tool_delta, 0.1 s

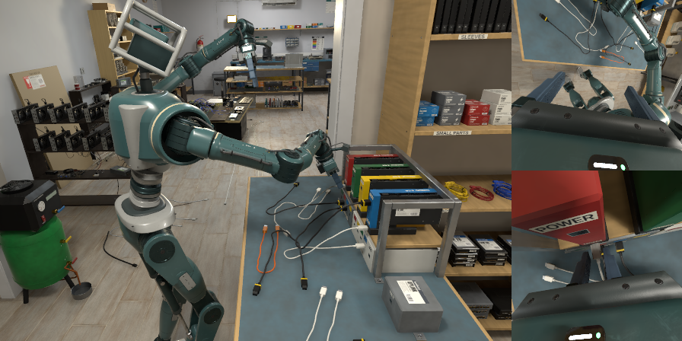R 313 566 1185, 47 88 0, -2 1 -100, 25. L -11 185 1342, 16 90 -41, -9 -40 -91, 110. Base. Camera 1514, -1 39 92, 100 3 0

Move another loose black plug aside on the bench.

R500500496500500500500 L500500500 B500500500
